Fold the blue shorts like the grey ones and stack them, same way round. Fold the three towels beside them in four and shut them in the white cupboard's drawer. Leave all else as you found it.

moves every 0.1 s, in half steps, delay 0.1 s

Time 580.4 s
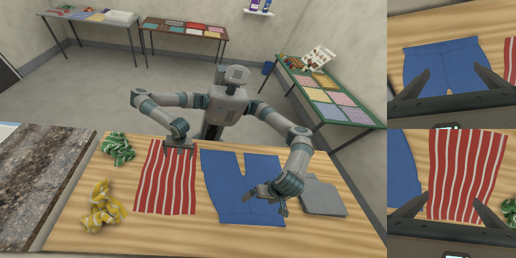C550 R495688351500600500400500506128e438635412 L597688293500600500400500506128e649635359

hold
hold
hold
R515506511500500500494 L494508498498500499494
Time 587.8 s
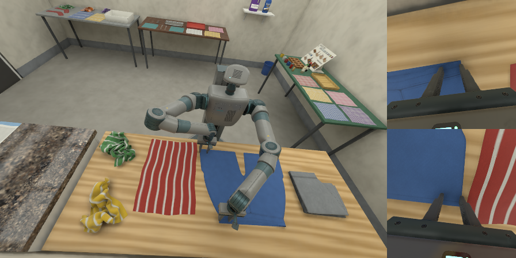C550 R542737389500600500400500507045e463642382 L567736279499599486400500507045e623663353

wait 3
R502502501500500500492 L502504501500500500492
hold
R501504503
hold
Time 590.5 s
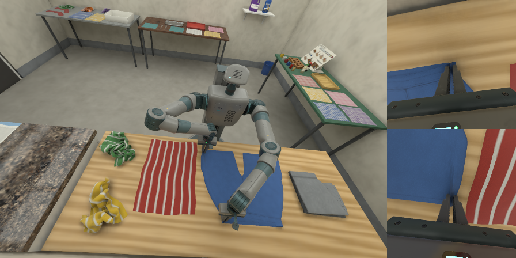C550 R543737389500600500400500506008e463642382 L566736279499599486400500507009e623663353

R499502502500500500497 L503504503498500499497
L504504501498500499497
R499504502
L502504501
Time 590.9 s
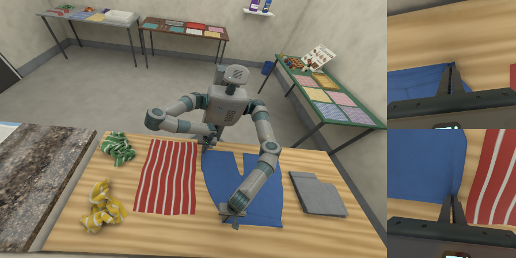C550 R542737389500600500400500506006e463642382 L567736279499599486400500507005e623663353

hold
L502504501500500500490
hold
hold
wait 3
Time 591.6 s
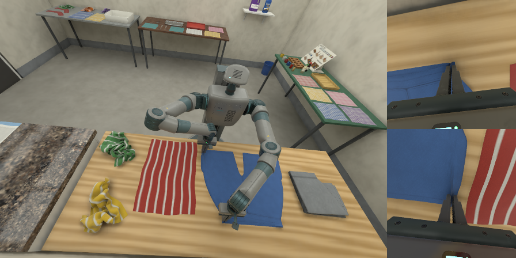C550 R542737389501600500400501506006e462642382 L566736279499599486400500507005e623663353

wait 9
L504502501
hold
L504504501
hold
R501502503
hold
R501504503501500503490
hold
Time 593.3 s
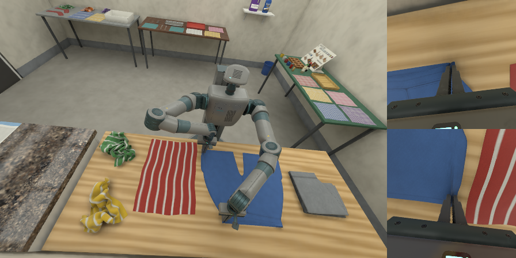C550 R543737389501600500400501506006e463642382 L567736279499599486400500507005e623663353

hold
R499504502500500500500
hold
hold
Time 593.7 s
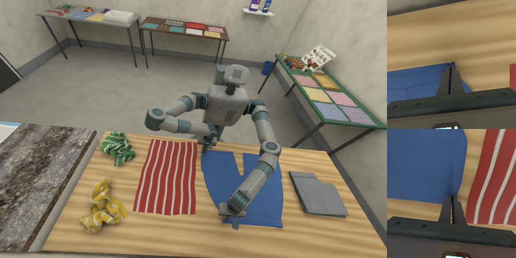C550 R543737389500600500400500506005e463642382 L567736279499599486400500507005e623663353

hold
hold
R503492503 L504498501
R508478502 L504492501
R516458501 L506482502
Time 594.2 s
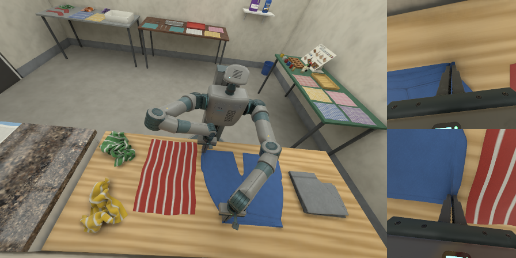C550 R543737389500600500400500506005e463642382 L567736279499599486400500507005e623663353

R523440501 L508474502
R527430500 L510466503
R530428499e524450510 L510464503
R534430500501500503500 L510466503
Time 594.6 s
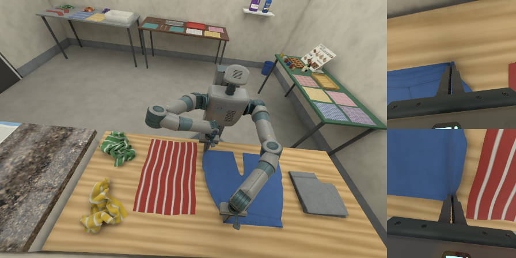C550 R545729389500600500400500506005e465637383 L567733279499599486400500507005e624661353

R536432499 L510468501
R538434500 L510470501501500503500
R540436498501500503500 L510470501
R542438499e542458501 L510472501501500504500
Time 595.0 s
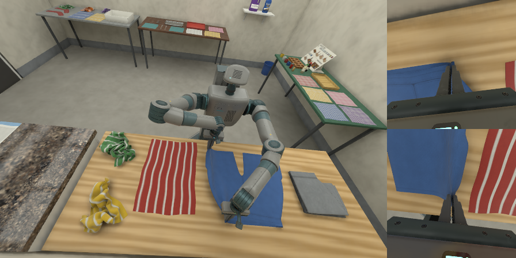C550 R550719388499600500400499507005e470629384 L568728279499599486400500507005e625659353

R545440498501500504500 L512474502
R547442498 L512474502501500504500
R551444500501500504500 L511476504501500504500
R553446498501500504500 L511476504500500506500
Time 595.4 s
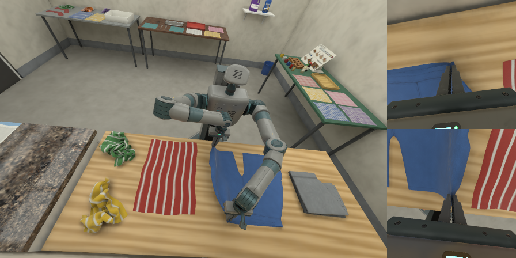C550 R557709387497600501400497507005e477622384 L570724279497599486400498507005e628657353

R555446499501500504500 L514476502
R557448500500500506500 L516476503500502506500
R559448498e566466498 L514478502
R561450499499500504500e568466499 L514478502501502504500
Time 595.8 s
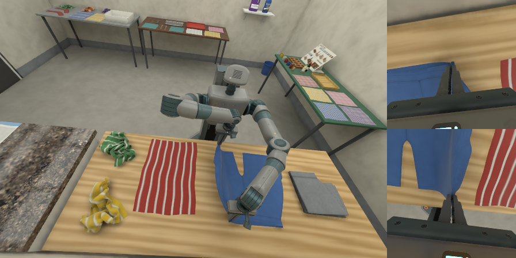C550 R565701387495600501400495507005e486616383 L572721279495599487400495507005e631655353

R564454498499500504500e568470499 L514480502501500504500
R561458499499500504500e566476498 L514482502499500504500
R556464497e562482497 L514484502499500504500
R546472500501500503500e549488497 L512488502499500504500
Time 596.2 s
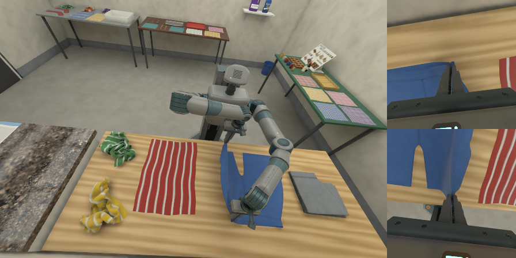C550 R575693386492600501401492507005e497611383 L574718279492599487401493507005e634654353

R535478501e537492497 L510490501
R521486500499500502500e524498497
R510492501e511502497
Re505504497
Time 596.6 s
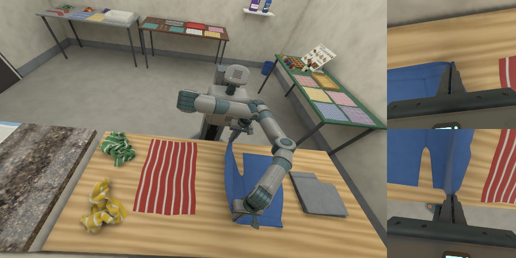C550 R581690386491600501401491507005e504608383 L576716279491599487401492507005e637653353

hold
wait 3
L499498502
R497498501 L497498501
hold
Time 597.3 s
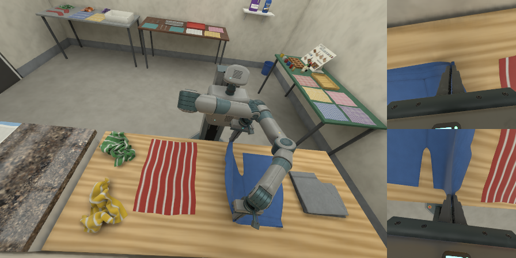C550 R582689386491600501401491507005e505608383 L576716279491599487401492507005e637653353

hold
hold
hold
B500501500
B500507500
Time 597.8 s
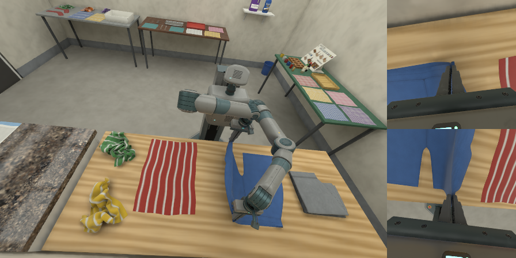C550 R581689386491600501401491507005e504608383 L575716279491599487401492507005e637653353

B500519500
B500534500
B500547500
B500556500
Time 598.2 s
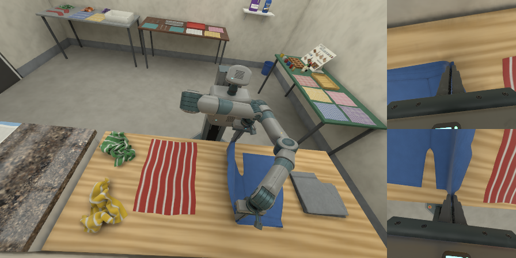C550 R585689385491600501401491507005e511608383 L579716278491599487401492507005e644653352

B500561500
B500562500
B500560500
B500555500
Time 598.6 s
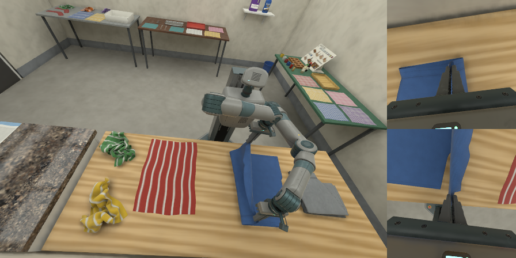C550 R614689384490600501401490507005e537608381 L608716276490599487401491507005e669653351

B500547500
B500536500
B500523500
R492498504
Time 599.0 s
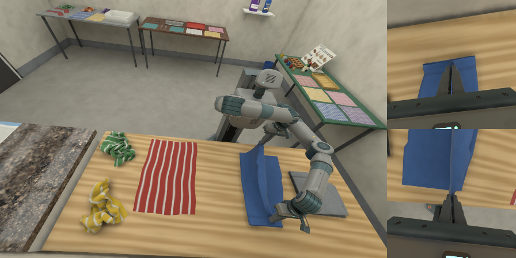C550 R635689382490600501401490507005e557608380 L629716275490599487401491507005e689653350

hold
hold
hold
hold
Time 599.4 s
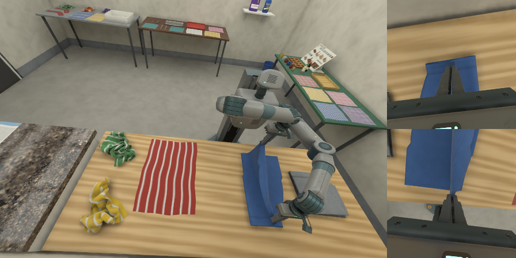C550 R635689382491600501401491507005e559608380 L629716275491599487401492507005e691653349

hold
hold
hold
hold
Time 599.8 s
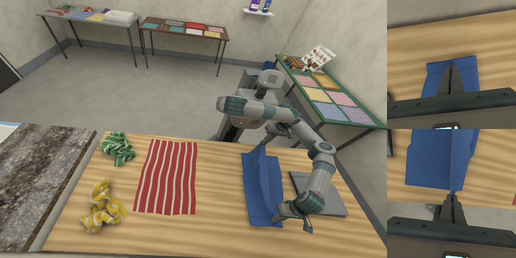C550 R636689382491600501401490507005e559608380 L630716275490599487401491507005e692653350

hold
hold
hold
hold
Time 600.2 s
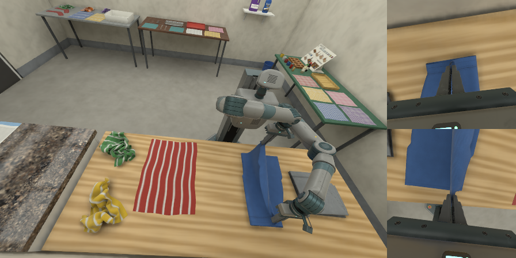C550 R636689382491600501401491507005e559608380 L630716275491599487401492507005e692653349

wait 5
R497498503 L499498504 B500501500
R494498504 L496498505 B500502500
R492498504 L494498504 B501503500
R490498505 L490496505 B501505500
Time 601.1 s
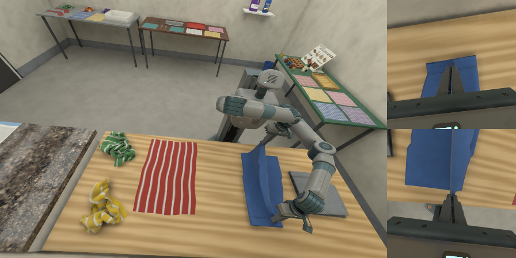C550 R636689382491600501401491507005e559608380 L630716275491599487401492507005e692653349

R487498506 L485498506 B502506500
R485498508 L483498507 B502507500
R480498508 L480498508 B502508500
R476498509 L478498510 B502510500
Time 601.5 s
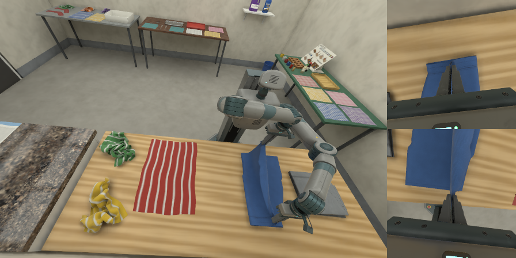C550 R637689382491600501401491507005e560608380 L630716275491599487401492507005e693653349

R474498510 L475496511 B502511500
R473498512 L474496510 B502511500
R469498511 L469498511 B503512500
R467498512 L467498512 B503513500
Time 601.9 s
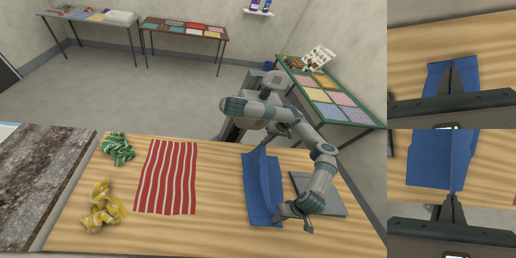C550 R637689382491600501401491507005e560609379 L631716275491599487401491507005e694653348

R465500512e465502510 L465498512 B503514500
R464500514 L464498514 B503514501
R462498515 L462496515 B504515500
R460498514 L462498515 B504516500
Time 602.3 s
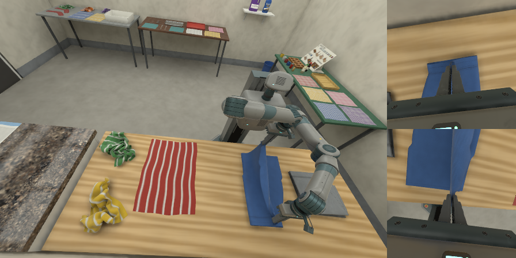C550 R637690382491600501401491507005e560609379 L631716275491599487401492507005e696653346

R460498514 L457498515 B504516500
R459498516 L459498516 B504516500
R457498515 L457496515 B504517500
R455498515e454506519 L456498517 B504517500
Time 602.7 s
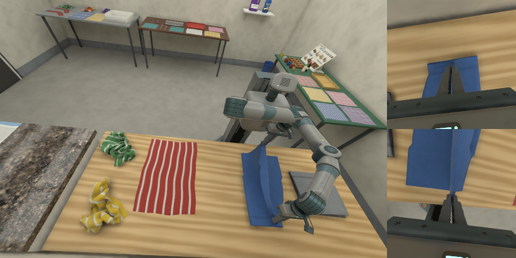C550 R637689382491600501401491507005e560610379 L631716275491599487401492507005e697654345

R457498515 L457498515 B504517500
R457498515 L457498515e450500511 B504517500
R457498515 L455498515e449502513 B503517500
R457498515 L457496515 B503517500
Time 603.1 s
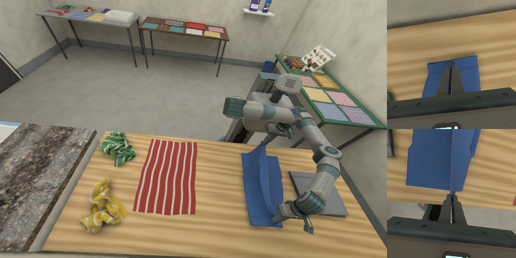C550 R637690382491600501401491507005e560610380 L631716275491599487401492507005e698654344

R457498515 L457496515 B504516500
R459498516 L459498516 B504516500
R460498514 L462500513 B504515500
R462498515 L462498515 B503515500
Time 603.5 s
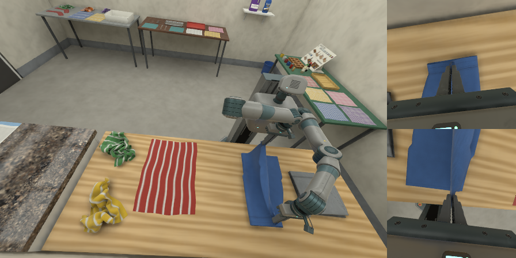C550 R637690382491600501401491507005e560612382 L631716275491599487401492507005e698654344

R463498515 L463496515 B503514500
R464498514e462510521 L465496516 B503514500
R467498512 L468498513 B503513500
R469498511 L471498512 B503512500
